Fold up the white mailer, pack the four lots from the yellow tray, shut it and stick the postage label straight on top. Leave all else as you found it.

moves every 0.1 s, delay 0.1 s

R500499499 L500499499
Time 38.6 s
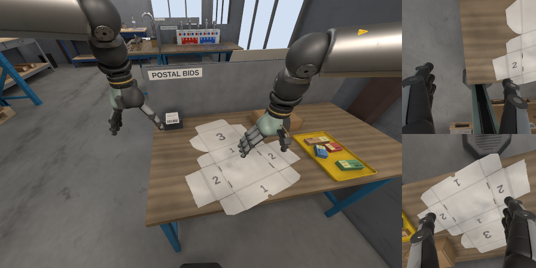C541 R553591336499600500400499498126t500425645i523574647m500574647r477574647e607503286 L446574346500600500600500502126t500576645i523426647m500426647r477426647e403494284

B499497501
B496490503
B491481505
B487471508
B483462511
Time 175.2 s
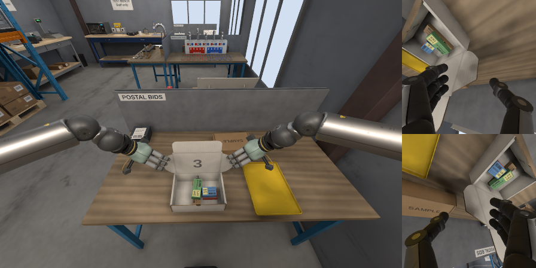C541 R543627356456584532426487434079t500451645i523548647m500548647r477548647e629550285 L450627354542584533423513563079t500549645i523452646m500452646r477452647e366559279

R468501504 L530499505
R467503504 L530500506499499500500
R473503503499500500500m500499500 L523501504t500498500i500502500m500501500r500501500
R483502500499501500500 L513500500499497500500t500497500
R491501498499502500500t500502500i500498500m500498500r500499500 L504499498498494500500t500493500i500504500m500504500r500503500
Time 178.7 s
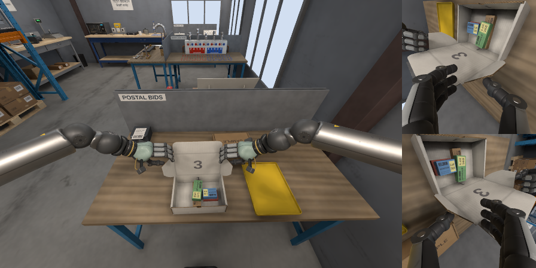C541 R529625352434571522427432498051t500462645i523531647m500531647r477531647e630559284 L461622350569568525432573491049t500536645i523469647m500469647r477469647e364567273

R506493500487511512500t500504500i500499500 L494492499485487484500t500487497i500508498m500508498r500509498
R506492500485513514500i500498500m500498500r500498500 L494492498484486484500t500486496i500509498m500509498r500509498
R506492499483513515500t500509498i500495499m500495499r500495499 L496491499484486483500t500487497i500507499m500507499
R506492499483513515500t500510498i500495499m500494499r500494499 L498491499484486484500t500504502i500497501m500497501r500497501
R504491499483514515500t500502500i500499500m500499500r500499500 L499489500481487490500t500507503
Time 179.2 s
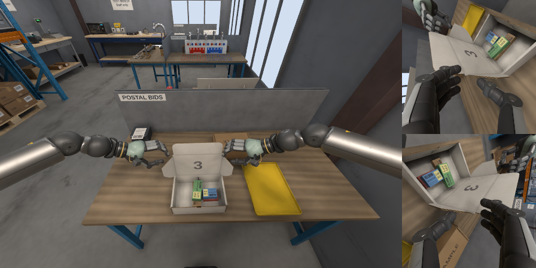C541 R532621353422559521447420529045t500467645i523529646m500529646r477529647e633561277 L458618350581553526462580455027t500522642i523478645m500477645r477478645e360569266

R502490499483514513500t500501500i500500501m500500501r500500501 L500488501478490497500t500507503m500495502
R501489500480512508500t500499501 L502486503476491500500i500498501m500498501
R500488502477510502500 L502486504475490500500m500500501r500500501e508493521
R498487503476509498500t500502500i500498500m500498500r500498500 L503486505475490500500m500501500
R497487503476510497500t500501501i500499500m500499500r500499500 L502486506475490501500t500499500i500501500m500502500r500501500
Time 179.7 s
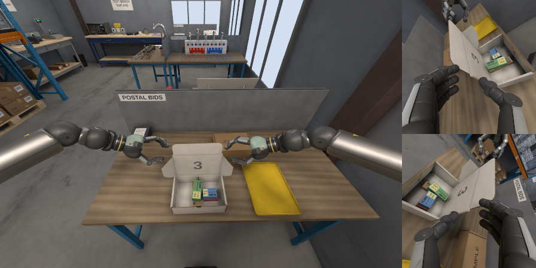C541 R533615353417552520473431567039t500471645i523527647m500528647r477528647e634563275 L458612352580556521481556420038t500528645i523473647m500473647r477473646e362567270

R497485504476510498500t500502500i500498500m500498500r500498500e490490519 L503484506475490501500
R497485505476509498500i500499500m500499500e487490521 L504483507475491500500i500502500r500501500
R497484506475509498500t500501500e485490524 L506483507475491500500t500499500r500501500
R495484507475510498500 L506485507476491501500
R494484507476509498500i500499500m500499500 L504489504485494501500
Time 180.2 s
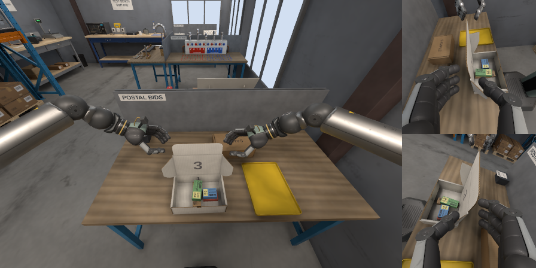C541 R532608356421561508486469594036t500473645i523526647m500526647r477526647e629558284 L460604355577563507498513401035t500527645i523474647m500474647r477474647e369564283

R494486506479508498500
R496490503487505498500 L500499498
R498494500494502499500
R500497499498501500500
hold
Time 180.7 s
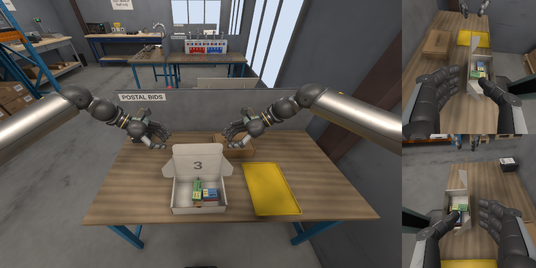C541 R530602358424564498497499600035t500473645i523525647m500525647r477525647e623555292 L461601356576565502503500400035t500527645i523475647m500474647r477475647e373562287

R500500499
hold
R498501498t500501500r500499500 L501500499t500499500m500501500
R490506498499500500500 L510505499499500500500i500501500r500501500
R482511498498500500500t500502500i500498500m500498500r500498500 L519511498498500499500t500498500i500502500m500502500r500502500
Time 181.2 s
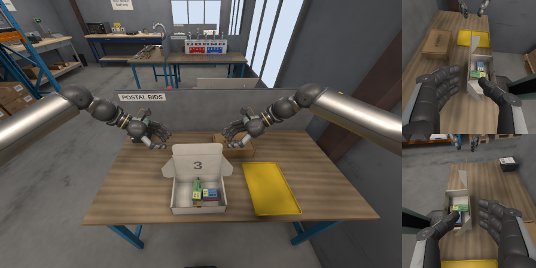C541 R529602358423564498497500600034t500473645i523525647m500525647r477525647e623555293 L461602357576565502503500400035t500527645i523475647m500475647r477475647e372562287

R481512499498499500500 L521514499t500497500
R484511499t500507498i500496499m500496499r500496499 L518513500499499500500t500493498i500504499m500504499r500504499
R487509498t500502500i500497500m500497500r500497500 L515510498t500497500i500503500m500503500r500503500
R490507498t500503500i500498500m500498500 L511507498t500497499m500502499
R491506497t500508498i500495499m500496499r500495499 L509505498t500492498i500505499m500505499r500505499
